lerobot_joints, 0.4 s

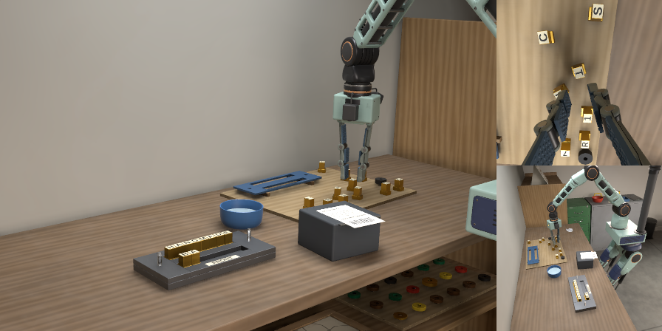R joints -6 38 -14 99 13 44 53, 540 -46 883, 0 0 -100, -92 -38 0, 28. Torso joints 354. Base. Camera -521 1166 1298, 74 -62 -25, -64 -77 2
{"j1.pos": -5.7, "j2.pos": 38.5, "j3.pos": -14.5, "j4.pos": 98.8, "j5.pos": 12.6, "j6.pos": 44.5, "j7.pos": 52.8, "grip.pos": 20, "t1.pos": 353.6, "forward.pos": 0.0, "left.pos": 0.0, "turn_left.pos": 0.0}

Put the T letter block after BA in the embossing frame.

{"j1.pos": -3.2, "j2.pos": 40.3, "j3.pos": -14.0, "j4.pos": 98.0, "j5.pos": 13.0, "j6.pos": 43.0, "j7.pos": 50.0, "grip.pos": 20, "t1.pos": 353.7, "forward.pos": -0.1, "left.pos": 0.1, "turn_left.pos": 0.0}
